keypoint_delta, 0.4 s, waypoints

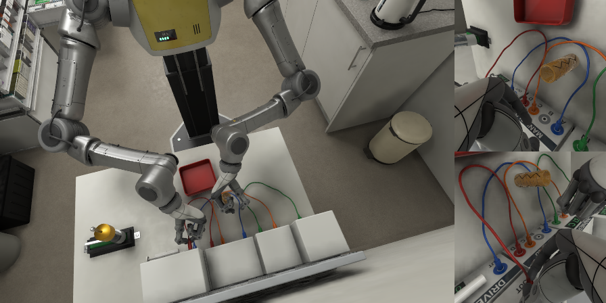R -155 791 85, -11 63 -77, 87 43 23, 0, tips 18 40 122, 20 61 124, 7 48 68, -11 46 60. L -4 791 180, 48 53 -70, 85 -48 22, 9, tips 17 -33 122, 18 -70 124, 7 -47 80, -11 -43 71. Base. Camera 1811, -4 90 44, 100 5 0

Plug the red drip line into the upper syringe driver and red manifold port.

R503500487500500499500500499t505535480i507468476m500500500r500500500 L500501499505498500497502498t500500500i500500500m500500500r500500500 B500500500
